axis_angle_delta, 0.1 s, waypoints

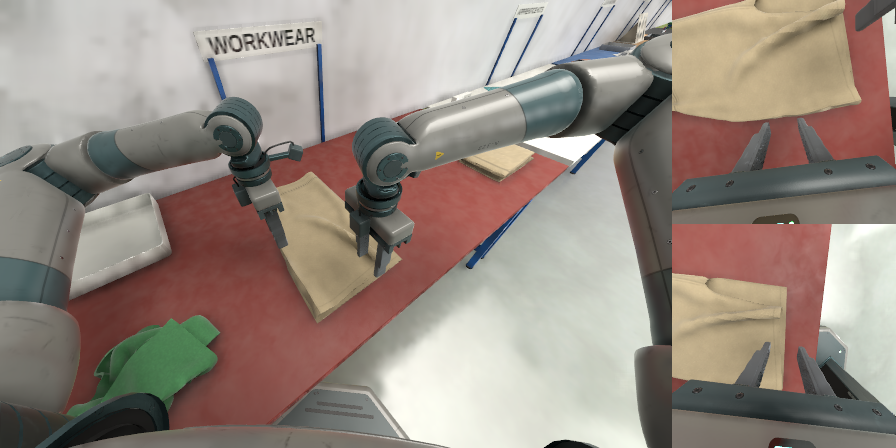R 414 -45 109, 1 -5 -100, -81 -59 2, 50. L 471 177 109, 1 -6 -100, -83 -56 3, 51. Base. Head 5 47. Camera 135 8 521, 68 6 -73, 8 -100 0

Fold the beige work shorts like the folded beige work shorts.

right position: 0.1 -2.2 -0.6; rotation: 0.12 -0.13 -0.98 12.9
left position: -2.1 -2.0 -0.6; rotation: 0.14 -0.11 -0.98 12.2; gripper: 5.1
base: 0.0 0.0 0.0
head: -0.6 -0.1
